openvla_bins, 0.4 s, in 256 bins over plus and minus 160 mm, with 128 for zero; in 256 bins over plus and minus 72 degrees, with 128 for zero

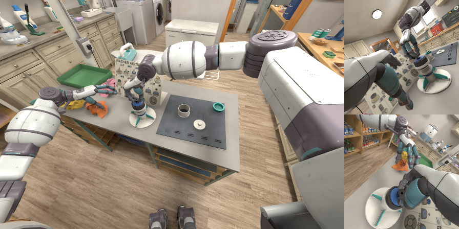R -222 -96 719, 1 61 79, -96 -21 17, 21, tips 20 37 153, 33 79 154, 9 78 153. L -413 -96 739, 52 27 81, -70 67 23, 119, tips 21 14 152, 30 -130 154, 6 -130 154. Base. Head -6 52. Camera 701, 0 -61 -79

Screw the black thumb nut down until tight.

128 128 129 128 157 165 13 128 128 128 128 128 128 128 128 128 128 128 128 128 128 128 255 128 128 128 128 128 128 128 128 128 128 128 128 128 128
